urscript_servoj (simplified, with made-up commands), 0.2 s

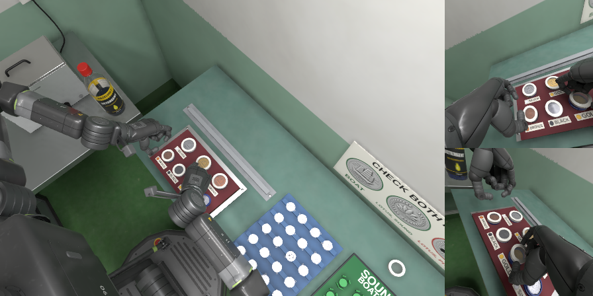R joints 59 17 -81 111 35 -67 62, 364 113 30, -14 21 -97, 82 57 0, 24, tips 17 20 106, 16 74 108, 6 43 68, -10 41 60, -21 41 54. L joints 97 80 -116 139 36 -56 92, 371 253 83, 4 -24 -97, -99 -17 0, 14, tips 17 -26 106, 17 -68 108, 6 -44 74, -10 -40 66, -22 -39 60. Torso joints 279. Base. Camera 337 -203 911, 19 35 -92, 76 -64 -9
right: servoj([1.0324, 0.2963, -1.4190, 1.9400, 0.6133, -1.1777, 1.0907])
right: rq_move(192)
right: set_thumb([0.017, 0.020, 0.106])
right: set_index([0.016, 0.074, 0.108])
right: set_middle([0.006, 0.043, 0.068])
right: set_ring([-0.010, 0.041, 0.060])
right: set_little([-0.021, 0.041, 0.054])
left: servoj([1.7007, 1.3927, -2.0260, 2.4334, 0.6249, -0.9737, 1.6084])
left: rq_move(217)
left: set_thumb([0.017, -0.026, 0.106])
left: set_index([0.017, -0.068, 0.108])
left: set_middle([0.006, -0.044, 0.074])
left: set_ring([-0.010, -0.040, 0.066])
left: set_little([-0.022, -0.039, 0.060])
set_torso([0.279])
set_base([0.000, 0.000, 0.0000])

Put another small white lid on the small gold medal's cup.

right: servoj([1.0128, 0.2980, -1.4295, 1.9228, 0.5920, -1.1553, 1.0854])
right: rq_move(200)
right: set_thumb([0.017, 0.021, 0.106])
right: set_index([0.017, 0.071, 0.107])
left: rq_move(215)
left: set_ring([-0.010, -0.040, 0.065])
left: set_little([-0.021, -0.039, 0.060])
